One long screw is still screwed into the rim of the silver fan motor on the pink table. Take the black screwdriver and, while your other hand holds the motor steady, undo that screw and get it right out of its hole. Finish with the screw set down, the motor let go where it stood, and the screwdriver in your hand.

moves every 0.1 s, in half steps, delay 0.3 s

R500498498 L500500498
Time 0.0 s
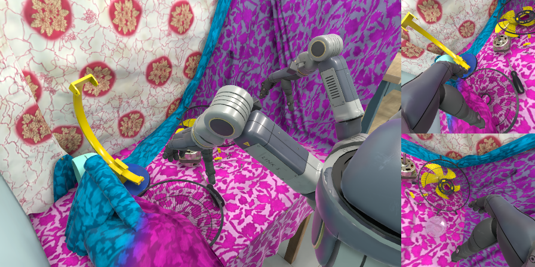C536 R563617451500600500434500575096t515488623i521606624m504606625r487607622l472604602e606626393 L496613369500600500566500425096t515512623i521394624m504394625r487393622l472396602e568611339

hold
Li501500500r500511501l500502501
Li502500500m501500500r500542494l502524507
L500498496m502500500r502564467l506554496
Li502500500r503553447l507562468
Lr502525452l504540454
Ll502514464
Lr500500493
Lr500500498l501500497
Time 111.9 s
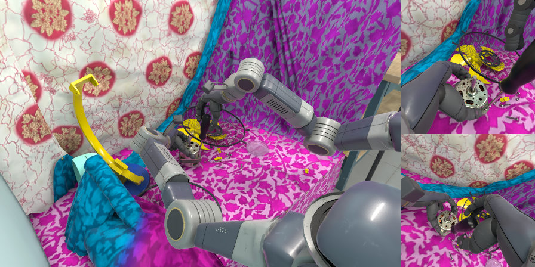C536 R504625432481598494456497590047t515516624i524577625m506578626r490541566l478539560e588623409 L488655437562576518528500404068t515494625i524412626m507411626r489457556l478458551e496618332

hold
Rt500502500i500498500m500497499
Rt500511500i500489500m500488499
Rt500512500i500488500m500488500
Rt500511500i500489500m500490500
Rt500505499i500497499m500498499r500500499
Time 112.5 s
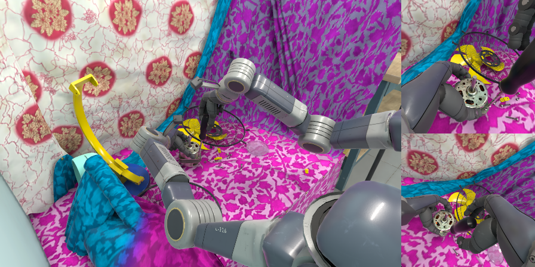C536 R504624432481598494474501597046t515516624i524577625m506577626r490541566l478539560e584621408 L488655437562576518528500404068t515494625i524412626m507411626r489457556l478458551e496618332

Rt502519494i499491497m500491496r500500497l501500498
Rt503531487i498486495m500485493
Rt503530488i498486495m499483493r500500497l501500497
Ri498487496m499482493r500500497
Rt502525490i498488496m499483493l501500498
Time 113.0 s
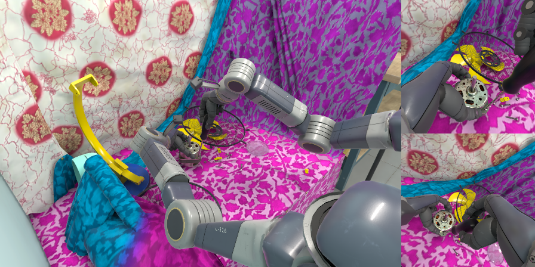C536 R504625432481598494474501597021t516529623i524564624m506567625r490541565l478539559e584621408 L488655437562576518528500404068t515494625i524412626m507411626r489457556l478458551e496618332

Rt501522492i498490497m500487495r500500497l501500498
Rt500518494i499493498m500489496r500500497l500500498
Rt500514496i499495499m500491497l500500498
Rt499509497i500497499m501493498r500501497l500500498
Rt499508498i499498499m501494498l500501498
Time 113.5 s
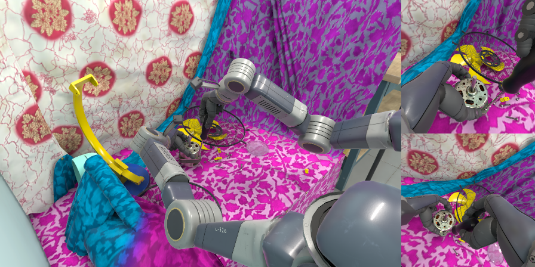C536 R504625432481598494474501597017t516531623i523562624m505566625r490541561l479539556e584621408 L488655437562576518528500404068t515494625i524412626m507411626r489457556l478458551e496618332

Rt499507498l500501498
Rt499506499i499498500m500493498r499501498
Rt500508498l500501499
Rt500510497m500492497
R496498498502490496500
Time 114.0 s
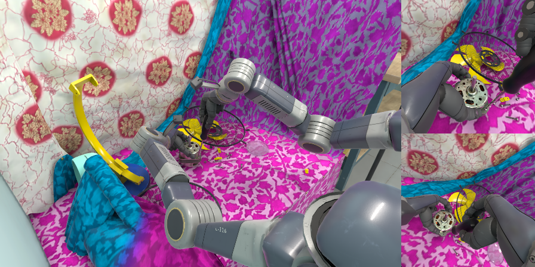C536 R504624432481598494474501597019t515530624i523562624m506566625r490541557l479540552e584621408 L488655437562576518528500404068t515494625i524412626m507411626r489457556l478458551e496618332

R480496493509466486500t500509497i500498499m500493497r500501499l500501499
R470496490513438481500
R471496488515412483500
R480498491513396487500t500512497i499497499m499492497
R488498493509390490500t500516496i499495499m499491497
R496498496504390496500t500516495
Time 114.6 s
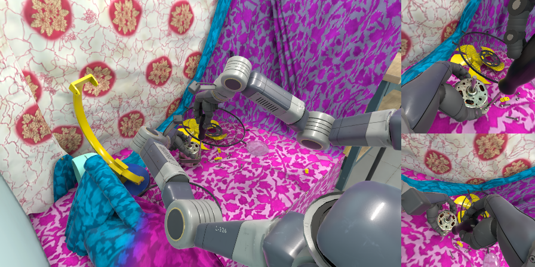C536 R500624431491600496450499587019t516529623i523562624m506565625r490543556l478542551e583617410 L488655437562576518528500404068t515494625i524412626m507411626r489457556l478458551e496618332

R502498496502390502500t500516495i499494498m500489496
R508500494504390504500t500514496m500490497
R517500491508390508500t499512497i499495499
R521500487511398511500i500496499m500491497
R521500487515416511500t499511497i500497499m500492497e492472508
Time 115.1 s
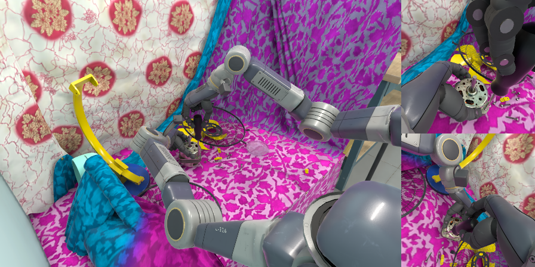C536 R497624429500600501400500502018t516531623i523562625m505566625r490543555l478542551e586613415 L488655437562576518528500404068t515494625i524412626m507411626r489457556l478458551e496618332

R517500489514440509500t499510497i500498499m501494498
R510500495506470504500t499508498i500499500m501495498
hold
Rt499507498m500493498
Rm499494498
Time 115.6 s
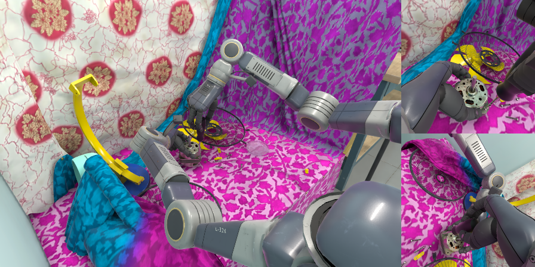C536 R501624427489599508433498426019t515530624i524561624m506565625r490543555l478542551e584606417 L488655437562576518528500404068t515494625i524412626m507411625r489457556l478458551e496619332

Rt500504499i500499500m500496499
Rt500501500i499500500m500499500
Rt500499500i500501500m501501500
Rt500498500i500503500m500503500
Rt500497500i500504500m500504500
Rt500494500i500508500m500506500r500499502l500499501
Rt500489500i500513500m500509499r500497503l501497503
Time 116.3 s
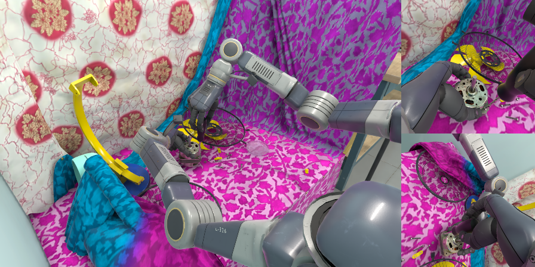C536 R501624427488599508435498424022t515528624i524562625m507567626r490543555l478542551e584606417 L488655437562576518528500404068t515494625i524412626m507411626r489457556l478458551e496619332

Rr500500505l500499504
Rr500499504l501498504
Rm500502500r500500507l501499506
Rr500499505
Rr500500504
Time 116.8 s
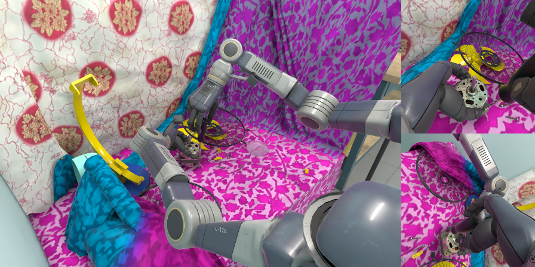C536 R501624427488599508435498424044t515518624i524576625m507577625r490541559l478540554e584606417 L488655437562576518528500404068t515494625i524412626m507411626r489457556l478458551e496619332

Rr500500502
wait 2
R504498496498526502500
R506498494494558506500
R506498496492584508500
R504498498489600509500
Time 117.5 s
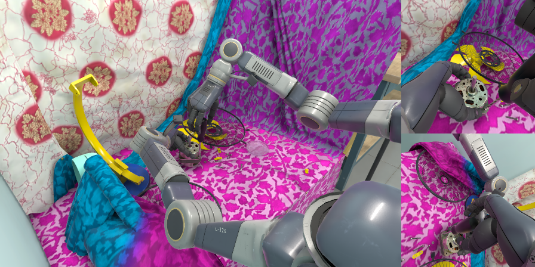C536 R501624427488599508435498424047t515516624i524577625m507578625r490540566l479539559e584606417 L488655437562576518528500404068t515494625i524412626m507411626r489457556l478458551e496619332

R502498496487606511500
R500498496485606511500
R500498496485608509500
R500498498487608509500
R500498498487608509500
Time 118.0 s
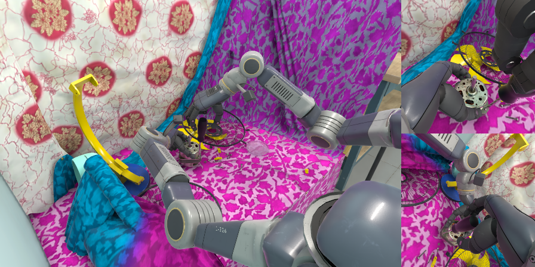C536 R502624427488599509401488494047t515516624i524577625m507578625r490540566l479539559e594622413 L488655437562576518528500404068t515494625i524412626m507411626r489457556l478458551e496619332

R500500496487606509500e443484475
R500498498489590509500
R502498498492570506500
R502498498496540502500
R502498498
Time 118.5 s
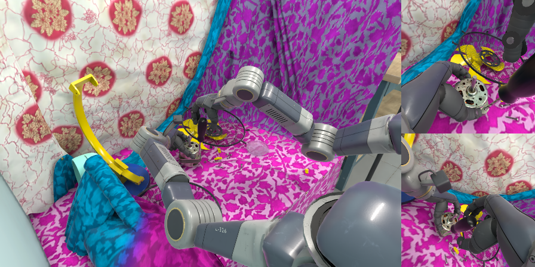C536 R502624426487599508445486582047t515516624i524577625m507578625r490540566l479539559e585625405 L488655437562576518528500404068t515494625i524412626m507411626r489457556l478458551e496619332

hold
hold
R498498500498500496500
R494498502496500494500
hold
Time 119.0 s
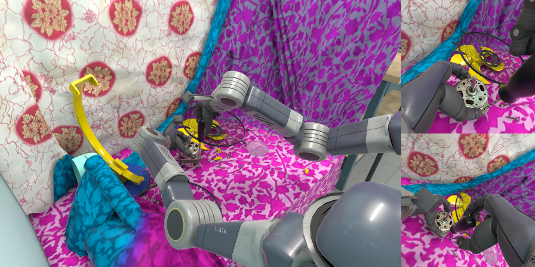C536 R502624426487599510475487596047t515516624i524577625m507578625r490540566l479539559e579623402 L488655437562576518528500404068t515494625i524412626m507411626r489457556l478458551e496619332

R500498498
hold
hold
Rt500504500i500497500m500496500
Rt500512500i500489500m500489500
Ri500489500m500489500
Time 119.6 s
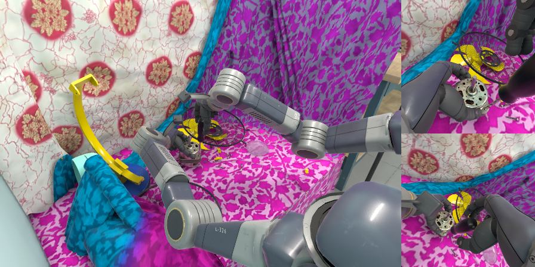C536 R501624427490599508475490596047t515516624i524577625m507578625r490540566l479539559e577621402 L488655437562576518528500404068t515494625i524412626m507411626r489457556l478458551e496619332

Rt500510500i500490500m500490500
Rt501508499i499497500m500496499r500500499
Rt502520494i498491498m499491497r500500497l500501498
Rt503525491i498489496m499490495l501500497
Rt502521493r500500497
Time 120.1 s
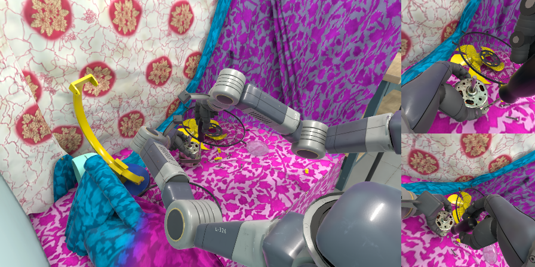C536 R501624427490599508475490596024t515527624i524566625m507566625r490540566l479539559e577621402 L488655437562576518528500404068t515494625i524412626m507411626r489457556l478458551e496619332

Ri499488497m500488496r500500497l501501498
Rt501518494i499489497l501500498
Ri499490497m500489496r500500497l500500498
R500498500500496498500t500516495i498492498m500491497l500500498
R494498506498472492500t500514496i498494498m500492497r500501497l500500498
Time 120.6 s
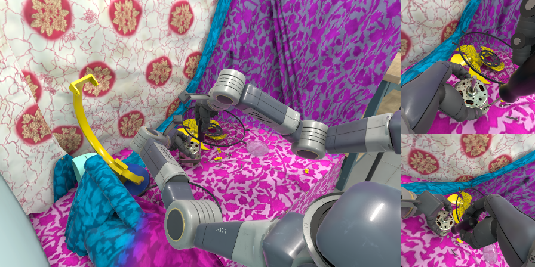C536 R501624427490599508475490596020t516530624i524564625m506566625r490540562l479540556e577621402 L488655437562576518528500404068t515494625i524412626m507411626r489457556l478458551e496619332

R487498511497444486500t500513496l500501498
R485498513495418486500t500512496i499494498r500501498l500501498
R487500509495400488500t500513496r500501498
R494500508496392492500l500501499
R498500504498390496500t500515495r499501499l500501499
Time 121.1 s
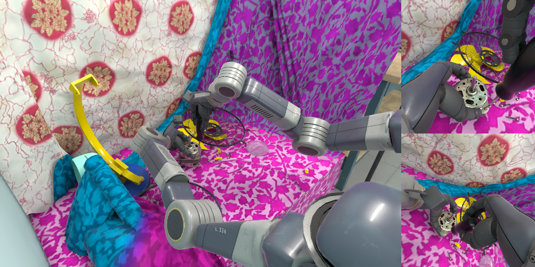C536 R499624428496600504447495584020t515530624i523564625m506565625r490541558l479540553e579620404 L488655437562576518528500404068t515494625i524412626m507411626r489457556l478458551e496619332

R502500500500390500500t500516495i499493498r499501499
R508500498502392504500m500491497
R516500499503392510500r500501499
R520500497503392512500
R522502497505408514500
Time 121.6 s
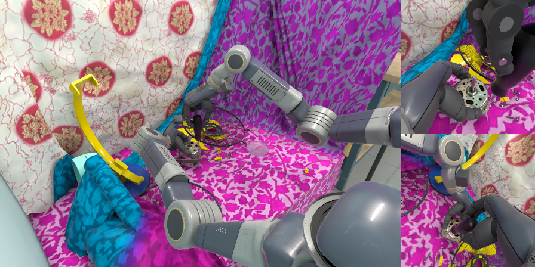C536 R497624430500600501400500498020t515530624i524564625m506565625r490542556l478541551e584615412 L488655437562576518528500404068t515494625i524412626m507411625r489457556l478458551e496619332

R520502497507430514500
R514500497505462510500
R506500498502488504500
R502500498500498500500
hold
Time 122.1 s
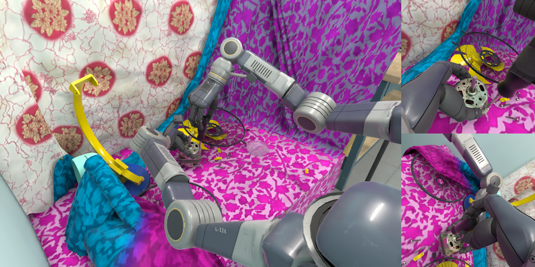C536 R501624430487599501434492425020t515530624i524564625m506565625r490543556l478542551e582606415 L488655437562576518528500404068t515494625i524412626m507411625r489457556l478458551e496619332

Rt500512497i499495499m500493498
Rt500504499i500498499m500498499
Rt500499500i500501500m500501500
Rt500498500i500502500m500502500
Rt500497500i500503500m500503500
Rt500496500i500504500m500504500
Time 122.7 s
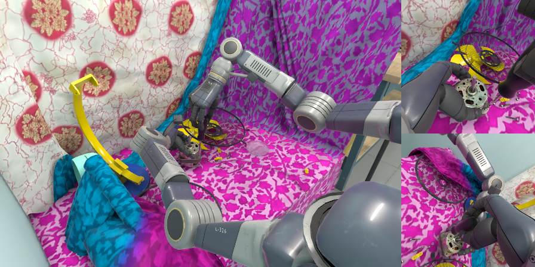C536 R501624429487599501436492424021t515529624i524564625m506566625r490543556l478542551e581606415 L488655437562576518528500404068t515494625i524412626m507411625r489457556l478458551e496619332

Rt500489500i500510500m500510500r500498504l500499504
Ri500510500r500499504l500499503
Rr500498507l501498506
Rl500499503
Rt500499501i500501501r500500504l500500503
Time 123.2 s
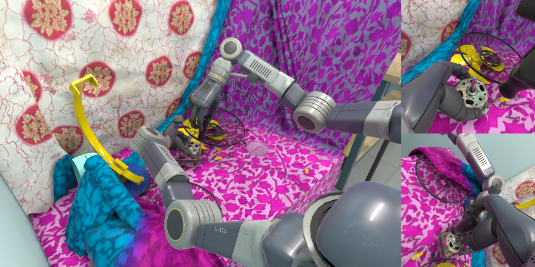C536 R501624430487599501436492424032t515524624i524570625m506571625r490542556l478541551e581606415 L488655437562576518528500404068t515494625i524412626m507411625r489457556l478458551e496619332

Rt500499501r500500502l500500502
Rr500500502
Rr500500502
Rr500500502l501500501
Rl501500501
hold
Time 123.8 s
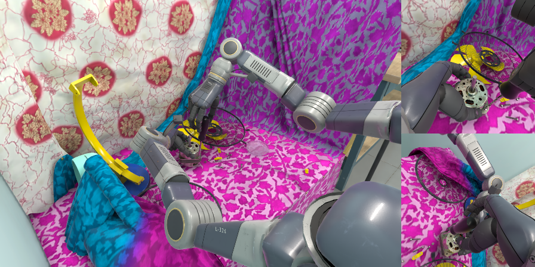C536 R501624429487599501436492424047t515516625i524578626m506578625r490541565l478539558e581606415 L488655437562576518528500404068t515494625i524412626m507411625r489457556l478458551e496619332

R504498498500504500500
R506498498496528500500e522524503
R506498498492554502500
R506498498490580501500
R504500498488600501500
R502500498486608501500
R502496498484608503500
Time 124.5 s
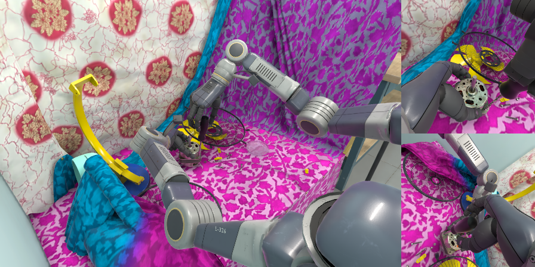C536 R502624429487599500421490439047t515516625i524577626m506578625r490541566l479539559e586612415 L488655437562576518528500404068t515494625i524412626m507411625r489457556l478458551e496619332

R500496496484608503500
R500498496484608501500
R500498496484608501500
R500498496484606501500
R500498498488590499500
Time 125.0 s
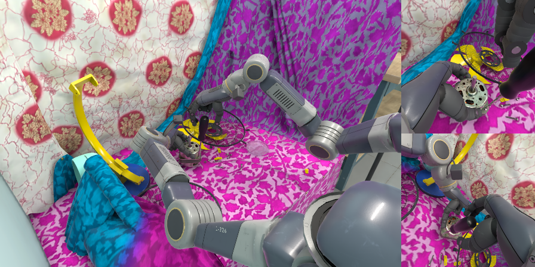C536 R502624430486599500407487535047t515516625i524577626m506578625r490541566l479539559e591627408 L488655437562576518528500404068t515494625i524412626m507411625r489457556l478458551e496618332

R502498498490570499500
R502498498494540500500
hold
hold
Rt500505500i499495500m500496500
